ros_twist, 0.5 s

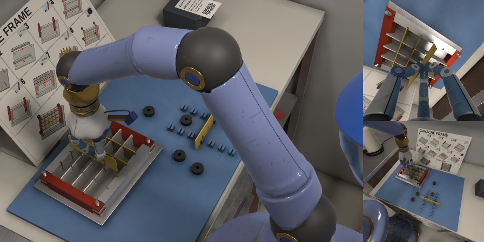R 533 -33 919, -1 0 -100, 7 100 0, 0, tips 0 -9 147, 6 4 146, -5 4 146. Base. Camera 6 505 1912, 31 -55 -78, -88 -48 -2

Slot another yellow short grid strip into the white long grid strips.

twist: {linear: {x: 0.003, y: 0.003, z: -0.002}, angular: {x: 0.00, y: -0.01, z: 0.02}}
gripper: {position: 0.000}
thumb: {thumb_x: 0.000, thumb_y: 0.000, thumb_z: 0.000}
index: {index_x: 0.000, index_y: 0.000, index_z: 0.000}
middle: {middle_x: 0.000, middle_y: 0.000, middle_z: 0.000}
cmd_vel: {linear: {x: 0.000, y: 0.000}, angular: {z: 0.000}}
